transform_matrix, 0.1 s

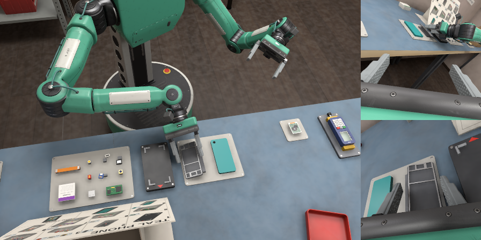R 732 -262 853, 82 -23 -53, -42 -86 -27, 69. L 615 176 914, 36 -92 -19, -85 -40 34, 110. Base. Camera 1087 -582 1755, -45 35 -82, 60 80 2
right matrix: 0.391 -0.421 0.819 0.732 -0.445 -0.865 -0.232 -0.262 0.806 -0.274 -0.525 0.853; gripper: 0.069
left matrix: 0.384 -0.852 0.356 0.615 -0.041 -0.401 -0.915 0.176 0.922 0.337 -0.189 0.914; gripper: 0.110
base: 0.000 0.000 0.000

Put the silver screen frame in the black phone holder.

right matrix: 0.390 -0.421 0.819 0.731 -0.445 -0.865 -0.233 -0.262 0.806 -0.274 -0.525 0.849; gripper: 0.066
left matrix: 0.383 -0.853 0.356 0.616 -0.041 -0.400 -0.915 0.176 0.923 0.336 -0.188 0.914
